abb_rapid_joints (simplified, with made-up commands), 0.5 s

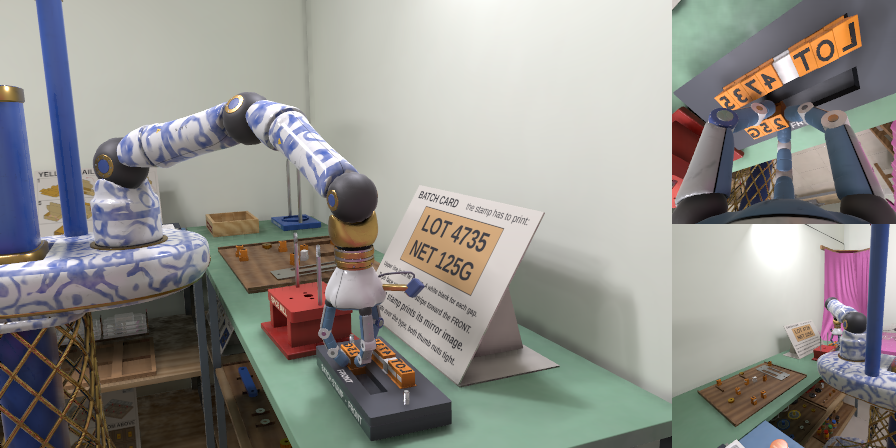R joints 40 71 -39 58 43 65 71, 389 -512 54, 1 3 -100, -86 -52 -2, 18, tips 0 -20 147, 9 4 143, -18 11 147. Torso joints 578. Base. Camera 99 -1294 422, 31 93 -18, 95 -32 -3
MoveAbsJ [40.2,70.6,-39.5,57.9,43.1,65.1,71.3], v10, fine, tool0;
g_MoveTo 18.0;
Set_thumb [0.0,-20.1,146.6];
Set_index [8.6,4.4,142.8];
Set_middle [-18.1,11.0,147.4];
Set_torso [578.1];
Set_base [0.0,0.0,0.0];

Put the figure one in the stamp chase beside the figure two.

MoveAbsJ [40.2,70.6,-39.5,58.0,43.1,65.1,71.3], v10, fine, tool0;
g_MoveTo 32.2;
Set_thumb [0.0,-25.1,146.7];
Set_index [19.7,11.0,146.3];
Set_middle [-22.1,12.5,146.9];
Set_base [0.0,-0.2,0.0];
